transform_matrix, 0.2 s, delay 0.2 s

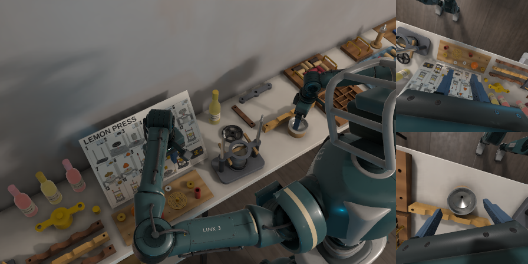R 437 -256 89, -1 0 -100, -48 88 0, 96. L 401 360 331, 1 0 -100, -8 100 0, 40. Base. Camera -160 587 1321, 50 -30 -81, -53 -85 -1
right matrix: -0.880 -0.475 -0.007 0.437 -0.475 0.880 -0.001 -0.256 0.006 0.003 -1.000 0.089; gripper: 0.096
left matrix: -0.997 -0.083 0.005 0.401 -0.083 0.997 -0.003 0.360 -0.005 -0.003 -1.000 0.331; gripper: 0.040
base: 0.000 0.000 0.000

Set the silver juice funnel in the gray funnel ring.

right matrix: -0.880 -0.474 -0.005 0.438 -0.474 0.880 0.000 -0.256 0.004 0.002 -1.000 0.085
left matrix: -0.997 -0.083 0.005 0.401 -0.083 0.997 -0.002 0.360 -0.005 -0.003 -1.000 0.331
